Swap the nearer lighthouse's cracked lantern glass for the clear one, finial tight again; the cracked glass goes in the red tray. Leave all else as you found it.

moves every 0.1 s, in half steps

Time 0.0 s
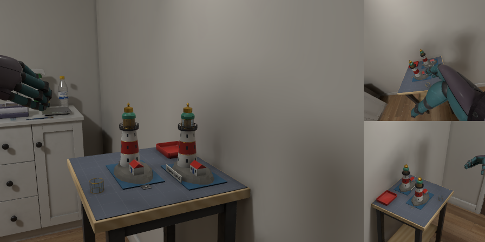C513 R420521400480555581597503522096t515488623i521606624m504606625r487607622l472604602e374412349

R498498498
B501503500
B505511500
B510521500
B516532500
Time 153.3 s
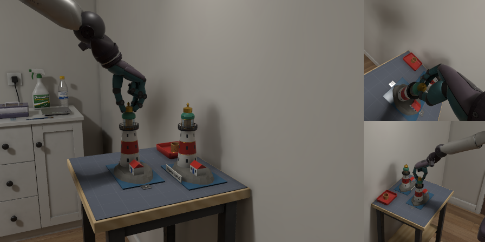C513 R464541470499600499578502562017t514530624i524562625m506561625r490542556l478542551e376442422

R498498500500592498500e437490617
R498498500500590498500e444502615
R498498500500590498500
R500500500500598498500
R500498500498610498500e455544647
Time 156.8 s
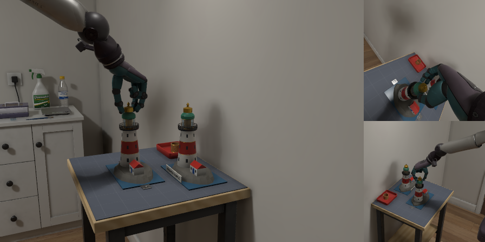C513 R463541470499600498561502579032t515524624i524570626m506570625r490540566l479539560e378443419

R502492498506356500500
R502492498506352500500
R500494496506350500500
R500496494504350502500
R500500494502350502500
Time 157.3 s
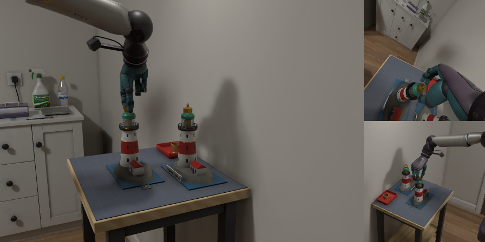C513 R464540470501600500465501594032t515524624i524570626m506570625r490540566l479539560e399460408

R500500494500356502500t500504501i500494500m500496501
R498500496500366502500
R496500496498388502500t500505500i500494500m500496500
R496500496498426502500t500506500i500499500m500494500
Rt500506500m500494500
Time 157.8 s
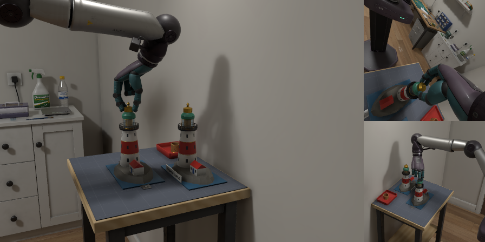C513 R464541470501600500409501542021t515529625i524565626m506564626r490540566l479539560e413478421

Rt501500500
Rt500503499i500497499m500499499
Rt501508498i500494499m500497498r500501499l500500499
R498500498500502502500t501513496i499493498m500495497r500500497l501500497
R498498498500528500500i499493498
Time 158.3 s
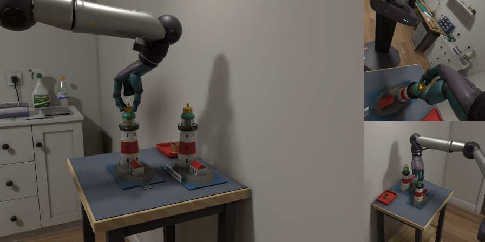C513 R464541470500600500408500540018t515531624i524564626m506563625r490540564l479539558e413480422

R498498498500562500500t501510497i499495498r500500497
R498498498500600500500m500496499r500500497l501500497
R498498498500626500500i499494499
R498498498502640500500t503512497m500495499r500500497
R498498498502648500500t503513496i499493498m500495498r500500497l500500498
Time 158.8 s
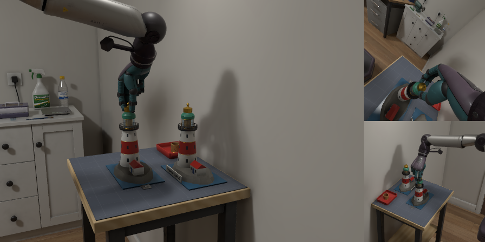C513 R464541470500600499457501590017t514530624i524563626m506562625r490540560l479539555e405467410

R498498498502650500500t504514496l500500498
R498498498502652500500r500501498l500501498
R496498498502652498500i498494498
R496498498500650498500r499501499l500501499
R496498500500636498500
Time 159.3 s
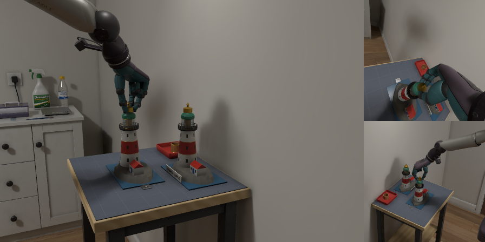C513 R464541470498600499555502583017t514530624i524563625m506561625r490541558l479540552e384447411

R498498500500618496500r499501499l500501499
R498498500502602496500
R498498502502594496500e435482617
R498498502500590498500r500501499l500501499e443494617
R498498502500588498500
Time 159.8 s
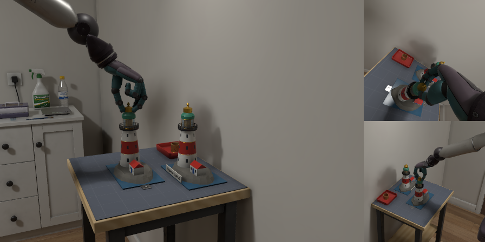C513 R464541469499600500596501529017t514530624i524563625m506561625r490542556l478542551e370440433

R500498502500590498500e451518627
R500498502498602498500
R500498502498616498500
R500496502496630498500
R502496502496640496500
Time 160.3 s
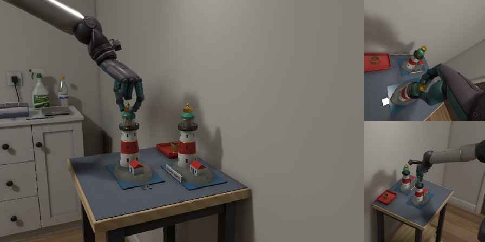C513 R464541469498600501590502455017t514530624i524563625m506561624r490542556l478542551e361447459

R502496502496646498500
R502496500496648498500
R502498500498650498500
R502498500498648500500t506515496r500501500
R500498500498632500500
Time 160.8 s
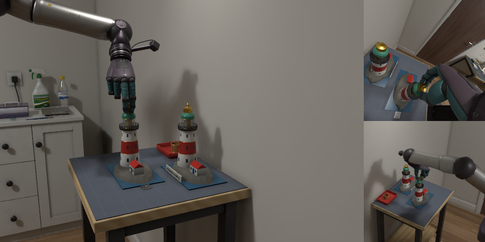C513 R464541470500600501510501400017t512530624i523563625m506562625r490542556l478542551e371468478

R500498500498608502500t506513497i499495499m500496499
R500498498498572502500t503505499i500498500m500498500
Rt500499500i500500499m500500499r500499500
R500498498500498500500t500496500i500502499m500502499
R500498498500462500500t500495500i500504500m500504500
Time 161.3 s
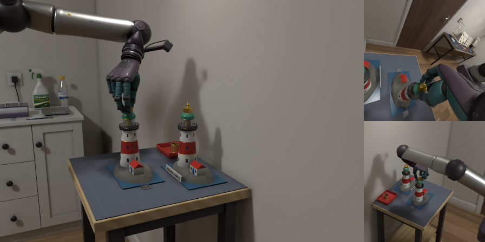C513 R464541470500600500474500404022t512528624i524564625m506564625r490542556l478542551e383478477

R500498498502422500500t502494500i500506500m500507500r500499504l500499503
R498498498500388500500t502496500
R496498498500366500500t502498500i500502500m501503500r500499507l501498506
R496498500498354500500l500499503
R496498500498350500500t501501500r500499504l500500503
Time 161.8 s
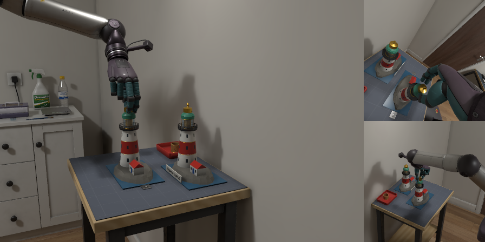C513 R464541470499600501550501413032t514523624i524569625m506570625r490540563l478540556e367463476

R496500500500350498500r500500502l500500502
R496500500500354498500r500500502
R494500500502360498500r500500502
R496498500500372498500l500500501
R498494500502388496500
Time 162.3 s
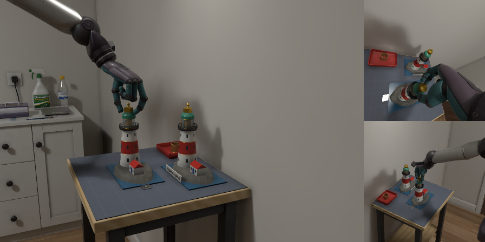C513 R464542470498600500600502491031t515524624i524569625m507570625r490540566l478540558e363445454

R498492500502400496500e541466363
R500490498502408496500l501499501e543482373
R500492498502410496500e547494381
R500492498502410498500e555504383
R500494498502408498500e561516383
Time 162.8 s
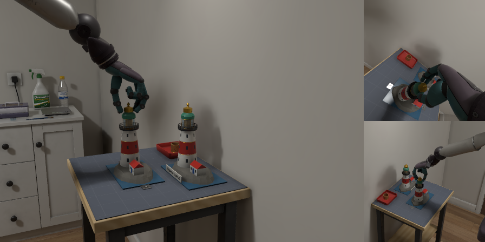C513 R464541470499600498586502551031t515524624i524569625m507570625r490540566l479539559e372441429

R500494498502394500500
R502494498504376500500
R502492498506360500500
R502492498506354500500
R502492496506350500500
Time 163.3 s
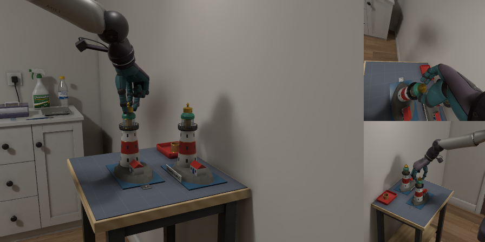C513 R464541470500600498516502599031t515524624i524569625m507570625r490540566l479539559e389450409

R500496496504350502500e612608496
R500498494502350502500
R498500496502350502500t500503500i500498500m500497500
R498500496500358502500t500505500i500496500m500495500
R498500496500372502500
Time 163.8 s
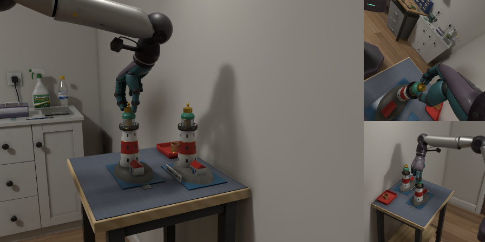C513 R464541470501600500425501566024t515527624i524567625m507566625r490540566l479539559e409471413

R498498496498408502500t500504500i500496500m500495500
R498498496498446504500t500504500i500496500m500495500
Rt500504500i500501500
Rt500501500i500499500m500499500
Rt501506498i499497499m500498498r500500498l500500499
